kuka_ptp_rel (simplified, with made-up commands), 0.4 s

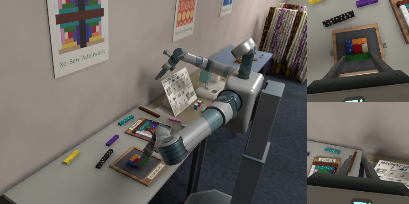R joints 77 43 -60 114 -123 97 60, 695 -237 313, 57 0 -82, -1 -100 0, 45. L joints 70 81 -102 139 -141 61 69, 441 384 62, 41 -3 -91, -5 -100 1, 96. Torso joints 745. Base. Camera -167 1520 1106, 40 -79 -46, -87 -48 7

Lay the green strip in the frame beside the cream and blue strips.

L: PTP_REL {A1 0.03, A2 -0.36, A3 0.10, A4 -0.18, A5 0.11, A6 0.15, A7 0.09}
L: GRIP(91.5)
